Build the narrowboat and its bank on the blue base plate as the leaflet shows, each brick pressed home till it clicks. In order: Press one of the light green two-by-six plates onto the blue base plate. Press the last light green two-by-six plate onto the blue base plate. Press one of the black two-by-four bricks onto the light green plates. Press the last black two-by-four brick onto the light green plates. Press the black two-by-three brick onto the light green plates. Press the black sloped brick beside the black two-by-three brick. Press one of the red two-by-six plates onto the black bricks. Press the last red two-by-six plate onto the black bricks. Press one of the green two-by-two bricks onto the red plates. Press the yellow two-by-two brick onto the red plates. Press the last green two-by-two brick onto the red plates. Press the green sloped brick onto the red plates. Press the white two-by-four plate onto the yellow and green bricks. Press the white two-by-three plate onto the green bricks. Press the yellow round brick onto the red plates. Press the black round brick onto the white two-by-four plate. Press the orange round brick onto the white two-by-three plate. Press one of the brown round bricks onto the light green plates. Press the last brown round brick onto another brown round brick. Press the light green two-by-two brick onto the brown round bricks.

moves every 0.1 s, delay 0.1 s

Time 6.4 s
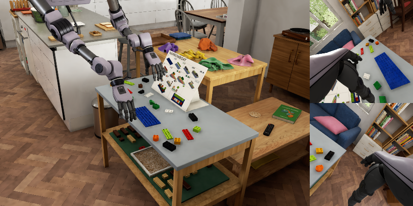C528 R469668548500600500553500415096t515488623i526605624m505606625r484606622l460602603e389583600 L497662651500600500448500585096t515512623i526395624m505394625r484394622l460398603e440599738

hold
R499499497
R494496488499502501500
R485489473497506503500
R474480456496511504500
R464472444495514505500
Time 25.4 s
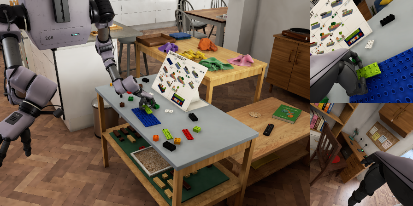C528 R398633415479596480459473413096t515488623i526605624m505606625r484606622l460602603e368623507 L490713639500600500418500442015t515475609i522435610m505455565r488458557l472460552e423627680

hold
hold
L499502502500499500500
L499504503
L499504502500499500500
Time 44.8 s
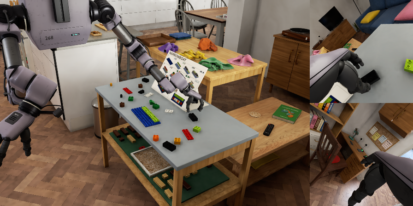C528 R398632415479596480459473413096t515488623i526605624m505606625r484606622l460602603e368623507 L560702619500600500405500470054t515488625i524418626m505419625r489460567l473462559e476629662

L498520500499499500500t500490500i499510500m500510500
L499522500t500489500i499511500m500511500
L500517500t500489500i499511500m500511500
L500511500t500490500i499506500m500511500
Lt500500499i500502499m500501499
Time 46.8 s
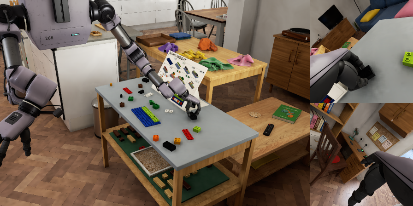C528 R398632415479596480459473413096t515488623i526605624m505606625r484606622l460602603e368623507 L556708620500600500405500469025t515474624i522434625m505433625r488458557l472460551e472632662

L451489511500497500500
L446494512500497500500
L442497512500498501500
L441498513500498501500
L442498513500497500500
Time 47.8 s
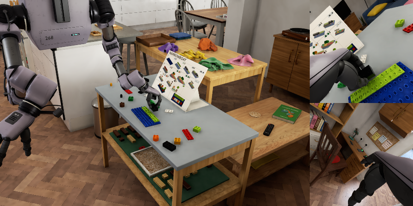C528 R398632415479596480459473413096t515488623i526605624m505606625r484606622l460602603e368623507 L495703633500600500409501459025t515474624i522434625m505434625r488457556l472459551e427624684

L453505510499498500500
L462509508500498500500
L478511504
L492511502
L499508501
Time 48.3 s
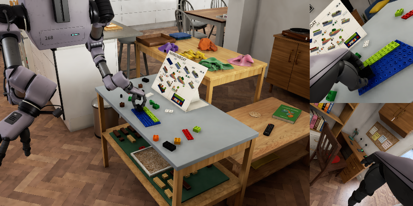C528 R398632415479596480459473413096t515488623i526605624m505606625r484606622l460602603e368623507 L478708636500600500410500456025t515474624i522434625m505434625r488457556l472459551e408622681

hold
L499501500
L500501500
hold
hold
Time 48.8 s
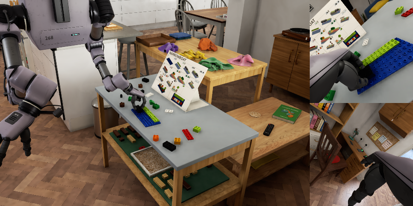C528 R398632415479596480459473413096t515488623i526605624m505606625r484606622l460602603e368623507 L478709636500600500410500457025t515474624i522434625m505434625r488457556l472459551e408622680

hold
L500501500
L500501500500501500500
L501502500
L500503501500501500500
L500503500
L500503500
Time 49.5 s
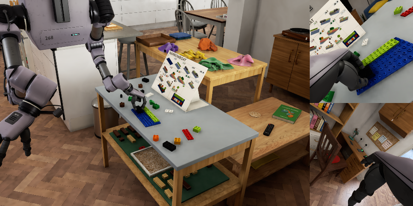C528 R398632415479596480459473413096t515488623i526605624m505606625r484606622l460602603e368623507 L478710636500600500409500458025t515474624i522434625m505434625r488457556l472459551e408622680

L499506500
L498510499
L498512499
L497514500
L497513499
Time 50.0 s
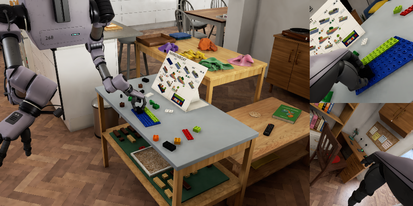C528 R398633416479596480459473413096t515488623i526605624m505606625r484606622l460602603e368623507 L478711636501600500409501458025t515474624i522434625m505434625r488457556l472459551e408623679

hold
hold
L497508499t502474492i499513496m500511496
L498505500t501491498i500504499m500504499
L499503500t500501500i500501500m500501500
L499501500i500499500m500500501
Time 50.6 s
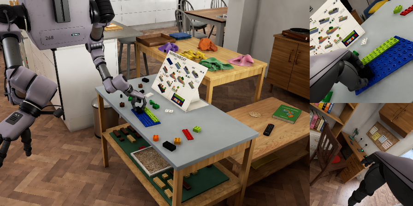C528 R398633415479596480459473413096t515488623i526605624m505606625r484606622l460602603e368623507 L478711636501600500409501458027t515475624i522433625m505434624r488457556l472459551e409623680

L499500500t500501500m500499500
L500498500i500499500
L500491500t500502500i500498500m500498499
L501483498t500506500i501493500m500493500r500501503l500501502
L507478486500498500500t500508500i501491500m500490501r500501505l501502505
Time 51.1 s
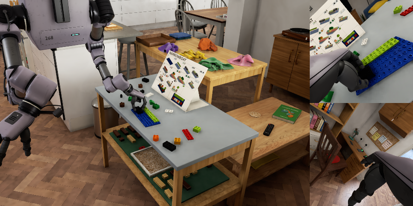C528 R398632415479596480459473413096t515488623i526605624m505606625r484606622l460602603e368623507 L478708636500600500409500458032t515478624i522431625m505431624r488457556l472460551e408622681

L514477470500497500500t500509500i501489500m500488501r500501505l501502506
L521483455500495500500m500493500r500501505l500502505
L524491448500494500500m500496500r500501505l500501503
L526495445500494500500r500501504l500500502
L526497445501494500500
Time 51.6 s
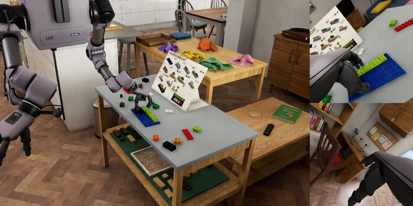C528 R398632415479596480459473413096t515488623i526605624m505606625r484606622l460602603e368623507 L488700616500600500413500450054t515488624i524419625m505419625r489459564l473463558e414638661

L526498445501494500500l500500501
L526498444500494500500
L526497444499494500500
L527497444500494500500
L527498445500494500500
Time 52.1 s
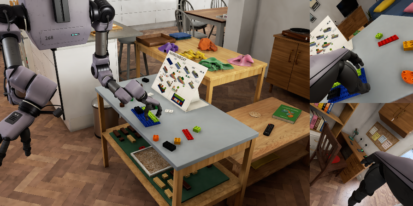C528 R398632415479596480459473413096t515488623i526605624m505606625r484606622l460602603e368623507 L502698585500600500420500441055t515488624i524419625m505418625r489460566l473462560e429650627

L526498445500494500500
L526498445500494500500
L526499446499495500500
L522503453499495500500
L518507462500496500500
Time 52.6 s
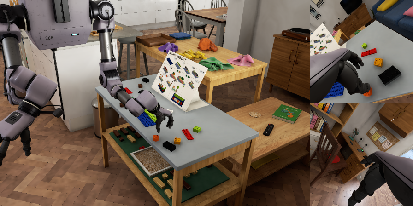C528 R398632415479596480459473413096t515488623i526605624m505606625r484606622l460602603e368623507 L517698555500600500427500432055t515488624i524419625m505418625r489460566l473462560e446646597

L511510475500497500500
L506511487
L501508496
hold
hold
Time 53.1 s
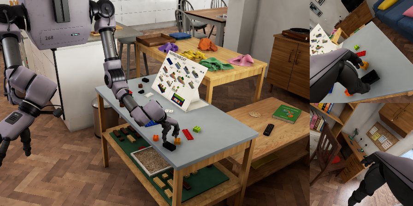C528 R398633415479596480459473413096t515488623i526605624m505606625r484606622l460602603e368623507 L521702546500600501429500429055t515488624i524419625m505418625r489460566l473462560e451642589

L500500501
hold
hold
L500509500t500496500i500503500m500503500
L500518500500499500500t500492500i499507500m500507500
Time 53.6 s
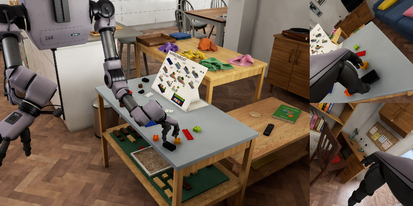C528 R398632415479596480459473413096t515488623i526605624m505606625r484606622l460602603e368623507 L521704546500600500429500429054t515488624i524419625m505419625r489460566l473462560e451642589

L500521501t500490500i499510500m500510500
L500520501t500489500i499511500m500511500
L500514500t500490500i499511500m500511500
L500508499t500490500i499511500m500511500
L500504500t500501500i500501500m500501500
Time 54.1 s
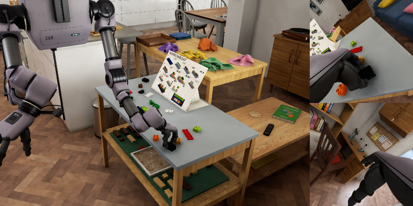C528 R398632415479596480459473413096t515488623i526605624m505606625r484606622l460602603e368623507 L521712546500600500430500429028t514476625i522433626m505433626r489460566l473462560e452640587

Lt502488497i500505498m500504497r500500499l500500499
Lt504474491i499510496m500509495r500500497l500500497
Lt504467487i499515495m500514494
Lt504469488r500500497l500500497
Lt504468488i499518494m500517494r500500497l500500498
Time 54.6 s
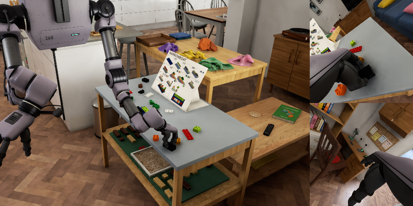C528 R398632415479596480459473413096t515488623i526605624m505606625r484606622l460602603e368623507 L521713546500600500430500429026t515474624i522433625m505433625r489460562l473462556e452640587

Ll500500498
Lr500500497l500500498
hold
Lr500499497l500499498
hold
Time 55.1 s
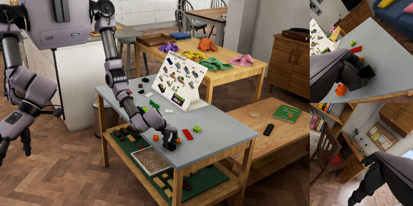C528 R398632415479596480459473413096t515488623i526605624m505606625r484606622l460602603e368623507 L521713546500600500430500429026t515474624i522434625m505433625r488459558l473462553e452640587

hold
L499493500r500499499l500499499
L498485503
L493480515499502499500
L487479529500504499500m500516493r500499499l500499499
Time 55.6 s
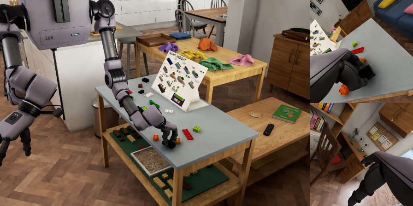C528 R398632415479596480459473413096t515488623i526605624m505606625r484606622l460602603e368623507 L520707548500600500429500430026t515474624i522434625m505433625r488458556l472461552e449643592

L479485544500505500500
L476493551500506501500
L475498554500507500500
L475499554501507500500
L474500555501507500500
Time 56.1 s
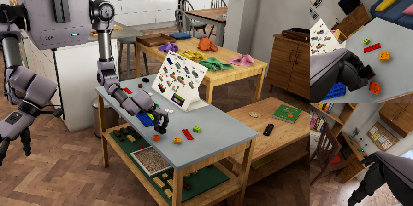C528 R398632415479596480459473413096t515488623i526605624m505606625r484606622l460602603e368623507 L507702576500600500421500438026t515474624i522434625m505433625r488457555l472460551e432650621

L475500554500507500500
L475500554500507500500
L475500555500506500500
L475502554500506500500
L476504552501506500500
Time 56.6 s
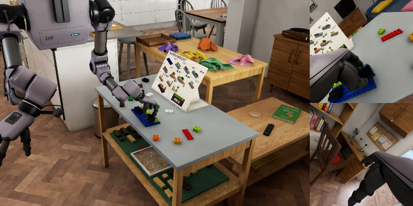C528 R398632415479596480459473413096t515488623i526605624m505606625r484606622l460602603e368623507 L493703605500600499414500449026t515474624i522434625m505433625r488457555l472460551e417642654

L479507544501506500500
L483510536500505500500
L491511520
L496511508
L499508501
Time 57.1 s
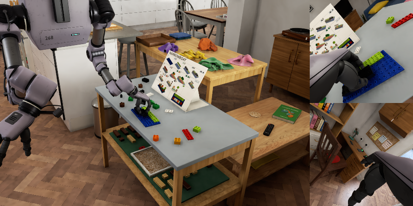C528 R398633415479596480459473413096t515488623i526605624m505606625r484606622l460602603e368623507 L485708621500600500411500455026t515474624i522434625m505433625r488457555l472460551e412633669

L500504500
hold
L500501500
hold
hold
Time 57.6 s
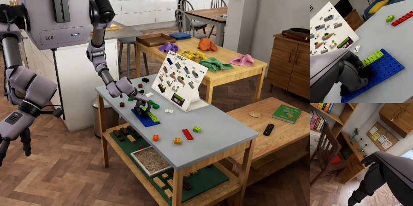C528 R398632415479596480459473413096t515488623i526605624m505606625r484606622l460602603e368623507 L485709621500600500411500455026t515474624i522434625m505433625r488457555l472460551e412633668

hold
L499501502500501500500
L498502503500502500500
L498502503
L499502501
L500503500
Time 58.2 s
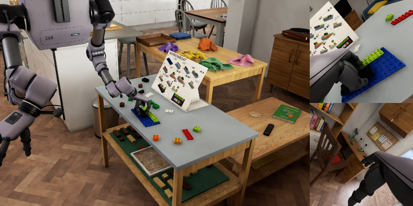C528 R398632415479596480459473413096t515488623i526605624m505606625r484606622l460602603e368623507 L484710622500600500410500456026t515474624i522434625m505433625r488457555l472460551e411633669

L500504500
L499506499
L499510499
L498513499
L497514500
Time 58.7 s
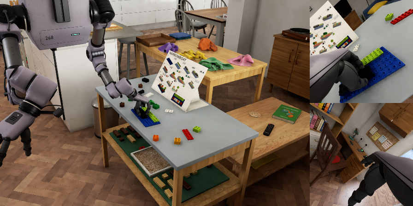C528 R398633415479596480459473413096t515488623i526605624m505606625r484606622l460602603e368623507 L485711622501600500410501456025t514474624i522434625m505434624r488457555l472460551e411633668

L497513499500500501500
hold
hold
L497509499t502482495i499508498m500508498
L498506500t501500500i500501500m500501500
L498503500t500501500i500499500m500499500
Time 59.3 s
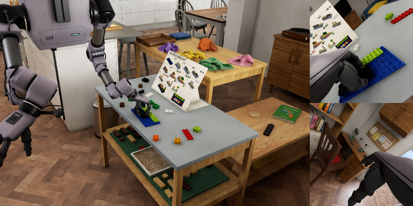C528 R398633415479596480459473413096t515488623i526605624m505606625r484606622l460602603e368623507 L485712622500600500410500456027t514476624i522434625m505434624r488457555l472460551e412633668

L499500500
L499499500t500501500i500500499
L500497500i500499500m500499500
L500493500t500504500i500495500m500496500r500500501
L502487501t501508500i501491501m500490501r500502505l500501504
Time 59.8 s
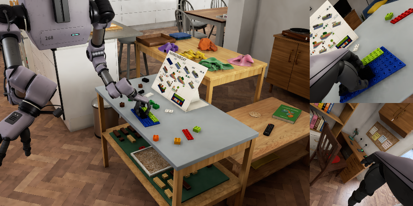C528 R398632415479596480459473413096t515488623i526605624m505606625r484606622l460602603e368623507 L484710622500600500410500456033t514479624i522431625m505431624r488457556l472460551e412633669

L511481503500501500500t501510500i501488501m500488501r500501505
L523477507500502500500m500491501r500501505l500501504
L536482512500503500500t500503500m500495500r500501505l500501504
L544490515500503500500i500498500m500498500r500501505l500501504
L543495514500503500500l500501503
